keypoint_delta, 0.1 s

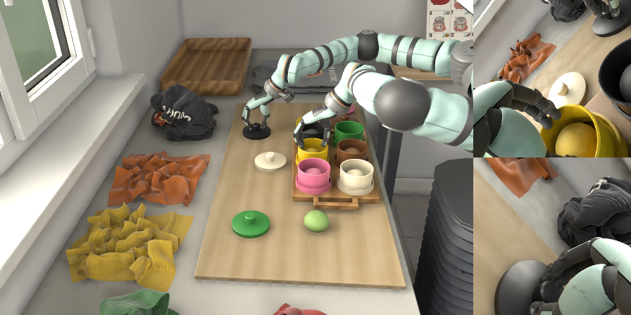R 30 654 1215, 0 100 0, -99 0 11, 18, tips 13 25 104, 20 55 105, 5 56 105. L 167 601 1015, 0 100 -1, 99 0 -11, 41, tips 13 -13 104, 20 -67 105, 5 -66 105. Base. Camera 690, -3 53 85, 100 5 0

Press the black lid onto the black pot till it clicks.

R500500500485500502514500499t501507498i499496499m500497499 L500500500495500500504500499t500497500i500503500m500503500 B500500500
